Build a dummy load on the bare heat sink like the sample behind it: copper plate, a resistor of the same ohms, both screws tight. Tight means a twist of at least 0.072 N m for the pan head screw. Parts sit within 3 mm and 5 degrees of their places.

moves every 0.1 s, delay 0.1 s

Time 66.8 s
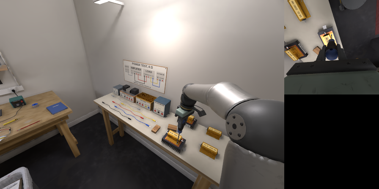C528 R558616364499600501433500426031e550533277

R500500501500440500500
R500500501500441501500
R500500501500441500500
R500499501500441500500
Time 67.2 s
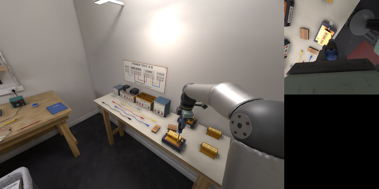C528 R558617365498600500516500401031e553533278

R500499500500441500500
R500500500500443500500
R499500500500452500500
R499500501500462500500
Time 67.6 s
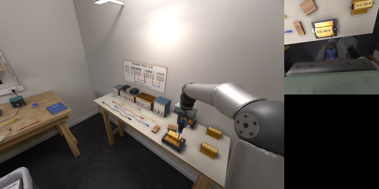C528 R558616365499600498580500441031e555534279

R500500500500467500500
R500502500500473500500e513502500
R499505500500486500500
R500507500500506501500
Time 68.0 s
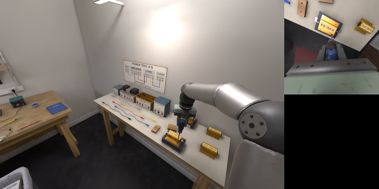C528 R557617365500600498600500490031e559535279

R500505500500532500500
R501503500500551500500
R501503499500559500500
R500503499500560500500
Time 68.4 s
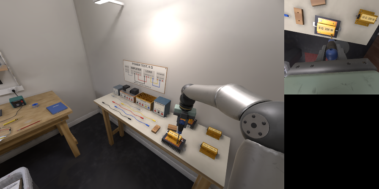C528 R558618365498600499581501441031e557534279

R500503499500560500500
R501503500499560500500
R500503499499561500500
R500503499499560500500
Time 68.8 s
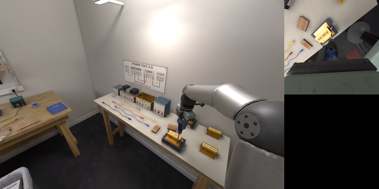C528 R558618365498600500505500400031e553533278

R500503499499560500500
R500503499499560500500
R499503499499561500500
R499503499499560500500
